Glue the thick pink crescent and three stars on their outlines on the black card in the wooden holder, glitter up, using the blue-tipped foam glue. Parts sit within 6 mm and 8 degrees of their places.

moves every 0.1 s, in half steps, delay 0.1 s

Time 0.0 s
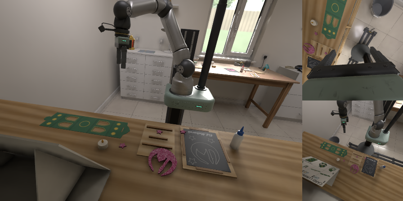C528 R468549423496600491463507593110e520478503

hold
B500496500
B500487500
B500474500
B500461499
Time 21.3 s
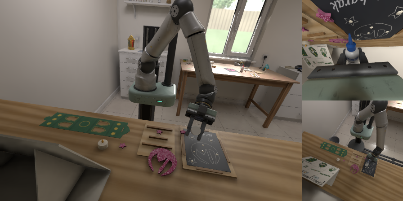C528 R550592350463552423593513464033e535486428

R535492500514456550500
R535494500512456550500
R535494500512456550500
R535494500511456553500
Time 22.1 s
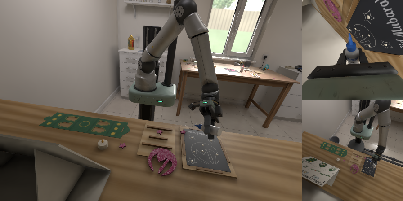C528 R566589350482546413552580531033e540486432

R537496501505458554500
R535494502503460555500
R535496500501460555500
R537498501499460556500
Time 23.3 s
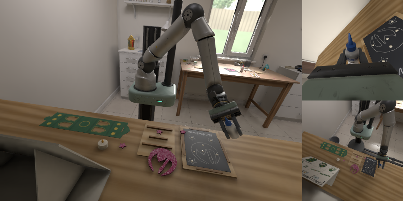C528 R589588351508537408419557516033e550489438

R535502502487464557500
R533508502488468552500
R529516501489472546500
R521532501492480533500
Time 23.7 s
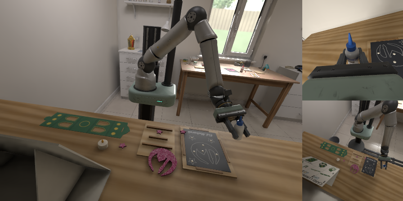C528 R598589351518535408402513486033e556492440

R513548501494488518500
R506548501496494509500e531536492
R500538502
R500522502
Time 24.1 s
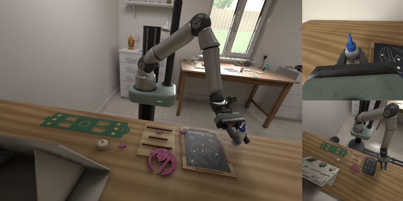C528 R600599351521534408403499478033e562500438

R500510498
hold
hold
R498500500
hold
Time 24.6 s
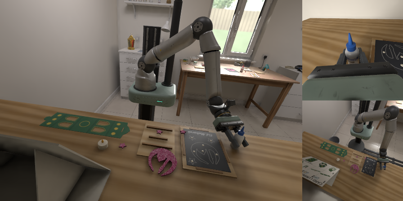C528 R600601351521534408402500478033e562501438

R500500500500500500537
hold
hold
hold
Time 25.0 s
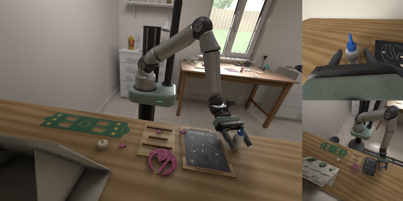C528 R600601351521534408402500478070e562501438

R499500502
R497494511
R496488524
R490478542502502500500
R478472555
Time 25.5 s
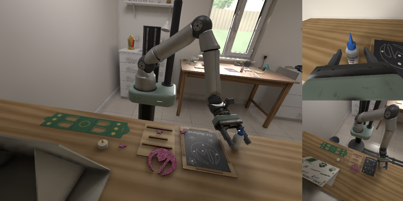C528 R599599355520534408402500478070e561497441

R459472551504504501500
R441480537507508502460
R421488522511510503460
R405496509513514503460
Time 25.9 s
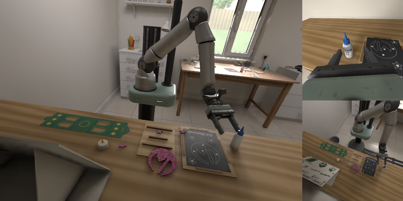C528 R591594364517537409402500481069e556490445

R395500501515516502487
R395504501515518502500
R395504501515520502500e464476503
R395506501513520501500
